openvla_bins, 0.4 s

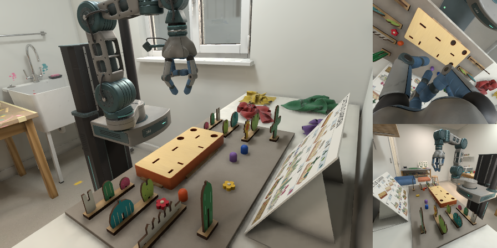R -15 -121 760, 7 92 39, 69 -32 64, 42, tips 0 -30 158, -23 0 98, 0 31 158, -22 0 161. Base. Camera 477, -6 -92 -39

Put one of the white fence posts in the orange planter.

82 159 93 132 181 151 67 128 128 128 128 128 128 128 128 128 139 128 122 128 128 128
